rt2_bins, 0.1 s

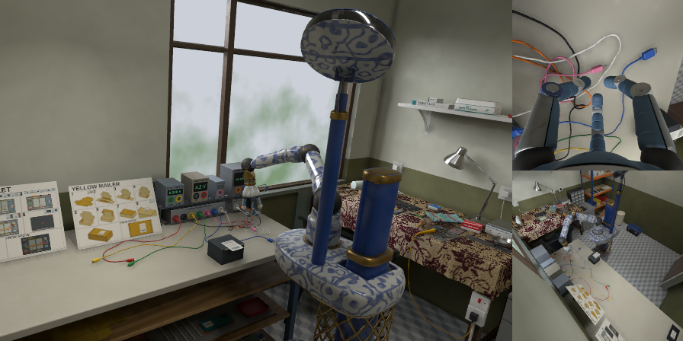R 549 -21 95, -20 -7 -98, -74 67 11, 24, tips 0 -20 147, 17 10 147, -18 10 147. Base. Camera -876 1141 818, 75 -61 -26, -61 -79 9

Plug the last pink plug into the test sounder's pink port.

0 125 128 127 130 122 115 211 128 128 128 128 128 128 128 128 128 128 128 128
